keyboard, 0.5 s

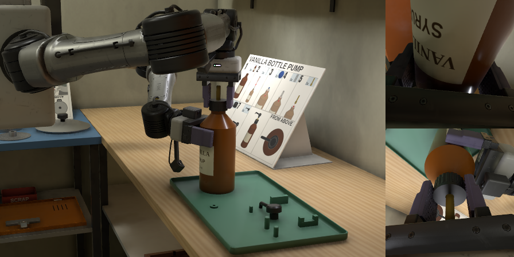R 61 229 1283, 0 100 0, -98 0 20, 41. L 61 306 1283, 84 9 -53, 53 0 85, 84. Base. Camera 443, 0 22 98, 100 -1 0

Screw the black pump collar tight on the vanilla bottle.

R> f1 e58 x10 L> x9
